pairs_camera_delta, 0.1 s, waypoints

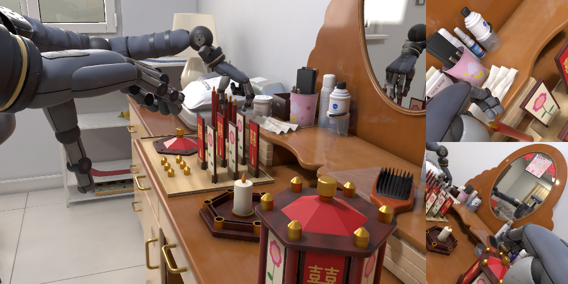R -95 -3 436, 30 69 66, 53 -69 49, 96, tips 15 -12 123, 21 106 124, 4 106 125, -13 107 122, -28 104 102. L 65 -108 1247, -1 95 32, -100 -3 6, 43, tips 15 -17 124, 24 -75 126, 6 -75 125, -10 -40 66, -22 -39 59. Base. Camera 462, 1 -95 -32

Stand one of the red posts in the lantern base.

R: position x=+1 y=+0 z=+0 thumb thumb_x=+0 thumb_y=+0 thumb_z=+0 | L: position x=+0 y=+4 z=+1 rotation rx=+0.0 ry=+0.7 rz=+0.1 grip=-6 thumb thumb_x=+0 thumb_y=-3 thumb_z=+0 index index_x=+0 index_y=+4 index_z=+0 middle middle_x=+0 middle_y=+4 middle_z=+0 ring ring_x=+0 ring_y=+0 ring_z=-1 little little_x=+1 little_y=+0 little_z=-1 | base forward=+0 left=+0 turn_left=+0.0
